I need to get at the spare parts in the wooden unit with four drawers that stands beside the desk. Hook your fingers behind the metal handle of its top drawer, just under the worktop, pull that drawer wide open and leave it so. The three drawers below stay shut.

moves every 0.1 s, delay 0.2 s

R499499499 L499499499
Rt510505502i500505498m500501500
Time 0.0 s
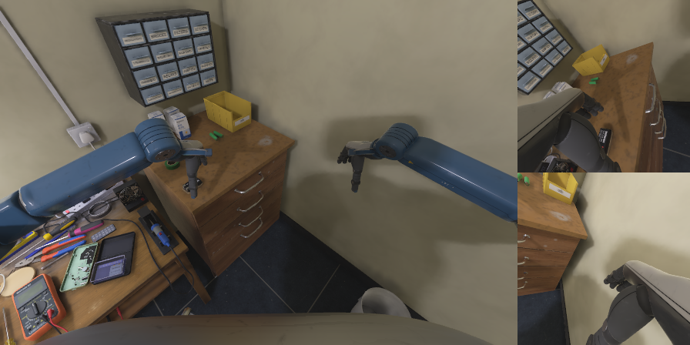C544 R591645402501600500498500600136t521485675i530648677m506649678r482650673l460647646e662589284 L443631381500600500502500400136t521515675i530352677m506351678r482350673l460353646e347597297

Rt552537501i502521490m500513498r500506498l500501499
R500498499t581580481i505540476m500532493r498517494l496506496 L500499499
Rt568614452i507547466m500548483r495541479l491514490
Rt511619434i506533473m501549472r494540477l485526478
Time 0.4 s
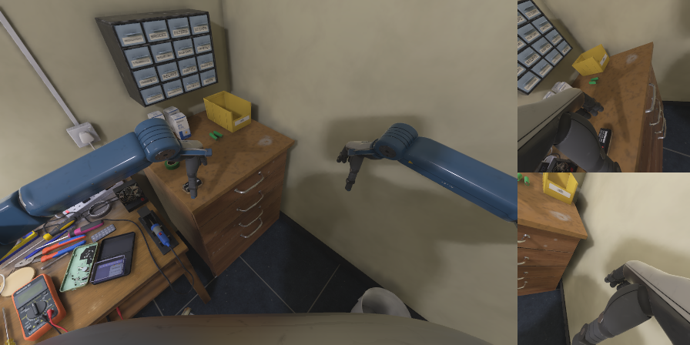C544 R590645402501600499498501600131t559506678i531659672m506658677r482654671l460646646e662590285 L443631381500600500502500400136t521515675i530352677m506351678r482350673l460353646e347597297

Rt472583450m501526482r495532476l487523479
Rt473536480i501507492m500515486r498513488l492513487
Rt487509497i500501498m500505495l497505494
Rt500499501i498478511m500487509r501494505l499500499
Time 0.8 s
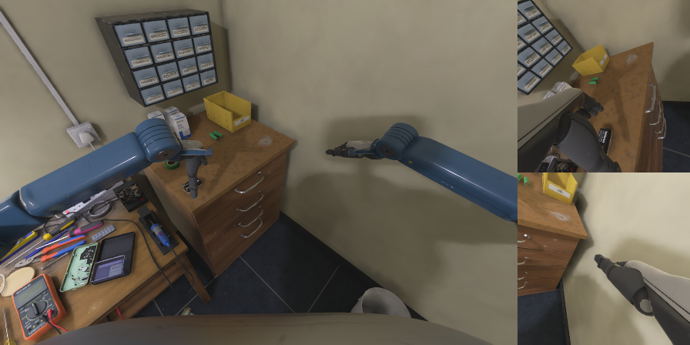C544 R591645402501600500498500600041t589641609i537696647m506711651r475701644l446669628e662589284 L443631381500600500502500400136t521515675i530352677m506351678r482350673l460353646e347597297

Rt503497502i497444513m500449523r503467519l502488508
Rt502497503i496429500m501423514r504436517l506460513
Rt504496502i498449488m501430496r504433504l509439504
Rt504497501m500462491r503451491l507450494
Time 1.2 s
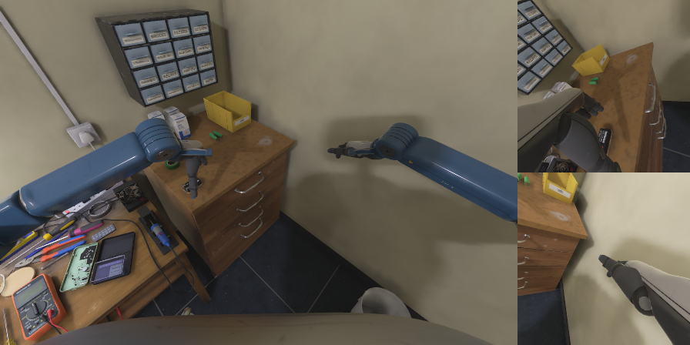C544 R591645402501600499498501600001t586642610i534651662m506677668r478678658l446661635e662589284 L443631381500600500502500400136t521515675i530352677m506351678r482350673l460353646e347597297

Rt504497500i500493496r501477492l503475492
Rt503497502i500498499m500495497r500490496
Rr500495497l501495496
R493501497499502502500
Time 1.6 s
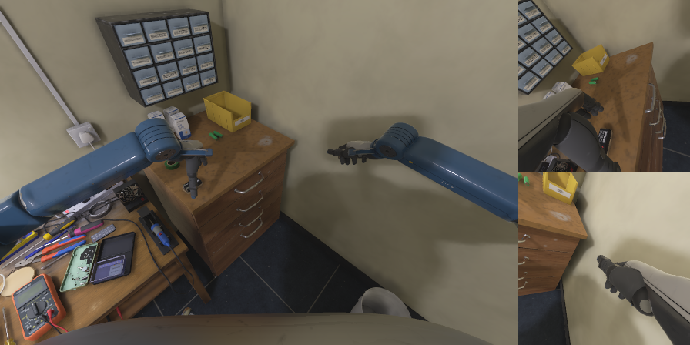C544 R591645402501600499498501600000t590638611i533614649m507622661r481615653l454601633e662589284 L443631381500600500502500400136t521515675i530352677m506351678r482350673l460353646e347597297

R484505494498504506500t500499500
R473509490495507510500
R466511488493509513500 L499499499
R461512487492510516500
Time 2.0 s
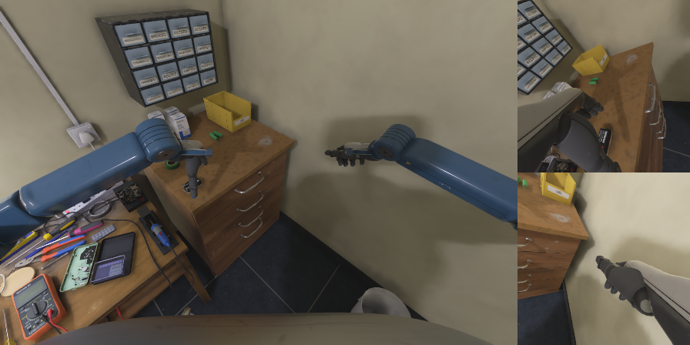C544 R586647400495600498501502600000t591636613i533614649m507620658r481611650l455597629e661590285 L443631381500600500502500400136t521515675i530352677m506351678r482350673l460353646e347597297

R461512488493511516500
R463512489493511516500
R465511490492511516500
R466510491492511517500
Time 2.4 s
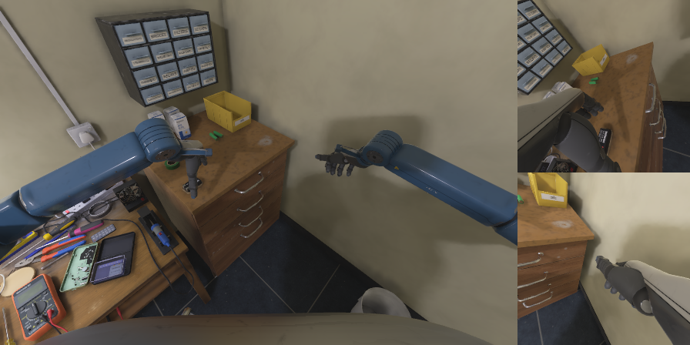C544 R570652395474596490514514598000t591636613i533614649m507620658r481611650l455597629e658596287 L443631381500600500502500400136t521515675i530352677m506351678r482350673l460353646e347597297

R467510492493511517500
R468510493493511516500
R470509494492510516500
R471508495492511516500
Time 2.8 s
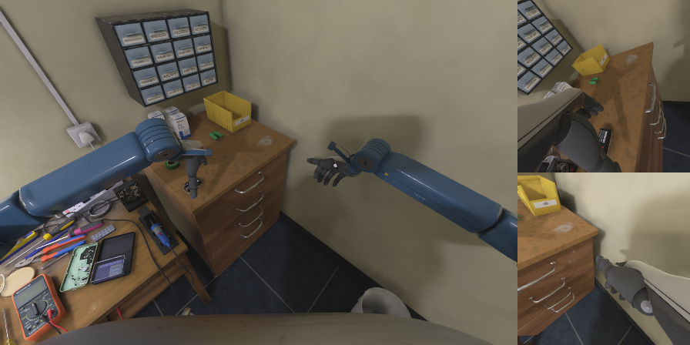C544 R556656392451586486524529593000t591636613i533614649m507620658r481611650l455597629e654604288 L443631381500600500502500400136t521515675i530352677m506351678r482350673l460353646e347597297

R473508496493511516500
R473509496493511516500
R475508497493511516500
R476507498493511516500
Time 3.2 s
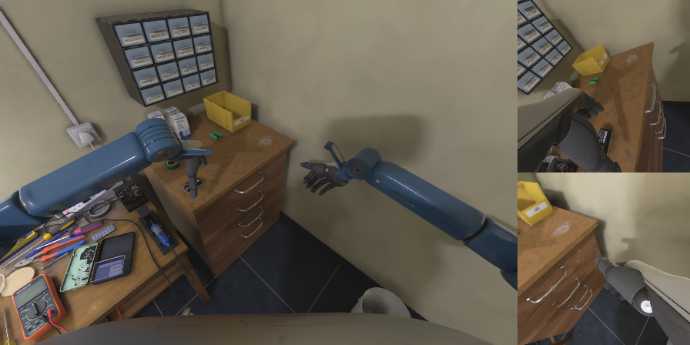C544 R543659390431571486529545584000t591636613i533614649m507620658r481611650l455597629e650611287 L443631381500600500502500400136t521515675i530352677m506351678r482350673l460353646e347597297

R477507498493511516500
R478507500493511517500
R479507500492511517500
R481507501492511516500
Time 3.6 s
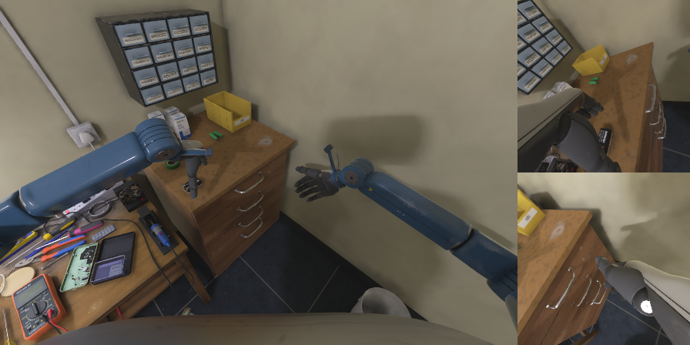C544 R532662390415552491530560574000t591636613i533614649m507620658r481611650l455597629e646618285 L443631381500600500502500400136t521515675i530352677m506351678r482350673l460353646e347597297

R481506501493512516500
R483506502493512516500
R483506502492511516500
R485505504492511516500
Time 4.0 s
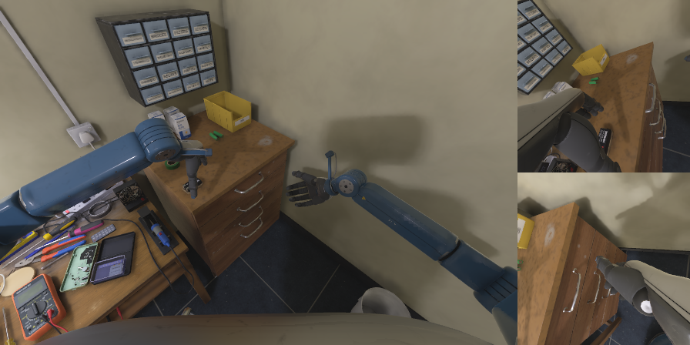C544 R524664391405531501525574563000t591636613i533614649m507620658r481611650l455597629e642627281 L443631381500600500502500400136t521515675i530352677m506351678r482350673l460353646e347597297

R485506504493512516500
R486506504493512516500
R487505504493512516500e478524488
R488505505492511516500e477524488
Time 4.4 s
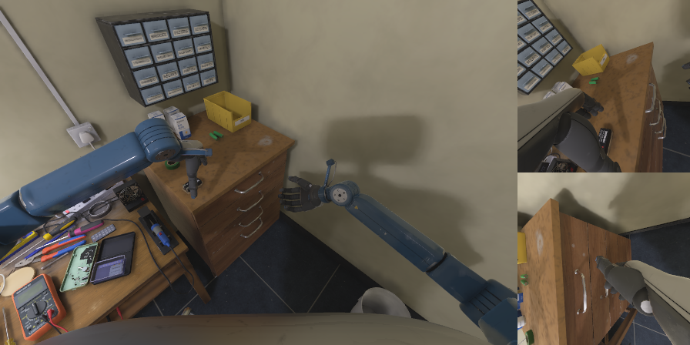C544 R517665394401510514516585551000t591636613i533614649m507620658r481611650l455597629e636635277 L443631381500600500502500400136t521515675i530352677m506351678r482350673l460353646e347597297

R489506506492511516500e477523488
R489505507492511516500
R490505507493512516500
R491505507493512516500
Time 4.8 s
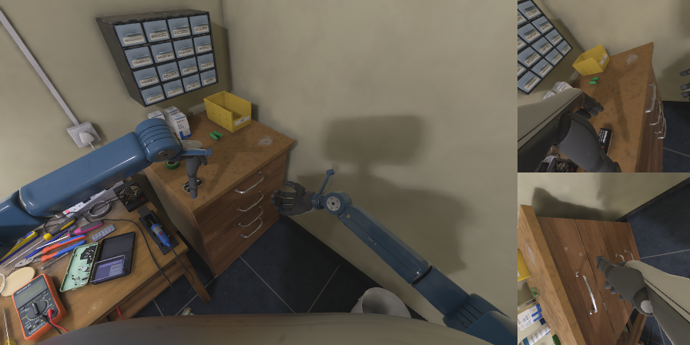C544 R512666397405490528503592540000t591636613i533614649m507620658r481611650l455597629e628644272 L443631382500600500502500400136t521515675i530352677m506351678r482350673l460353646e348597297

R492504508493512516500
R493504508492511516500
R493504508492511517500
R495504508493511515500
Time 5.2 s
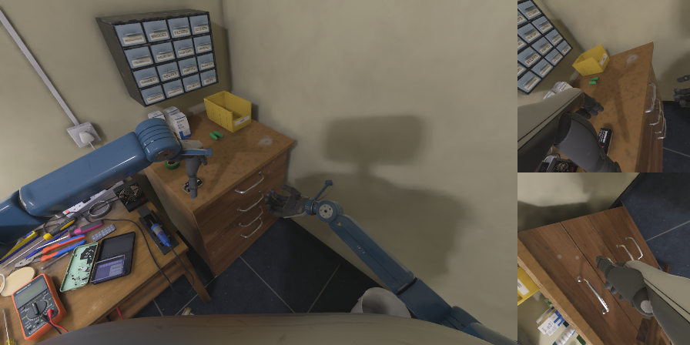C544 R509668402414474545487594531000t591636613i533614649m507620658r481611650l455597629e619652267 L443631382500600500502500400136t521515675i530352677m506351678r482350673l460353646e348597297

R495503507494509512500
R497501504496506508500
hold
hold
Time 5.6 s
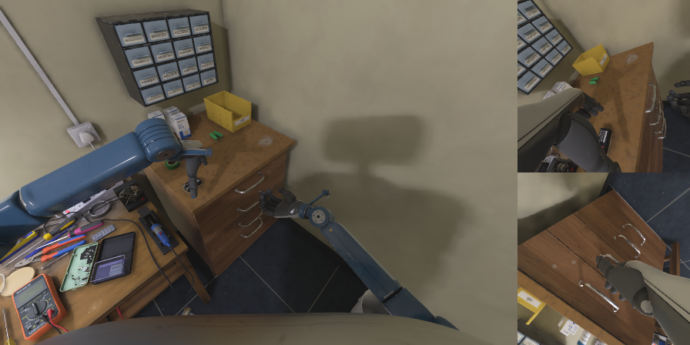C544 R507669406427463558472593524000t591636613i533614649m507620658r481611650l455597629e609658263 L443631382500600500502500400136t521515675i530352677m506351678r482350673l460353646e348597297

hold
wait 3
R500498499
R501497498
hold
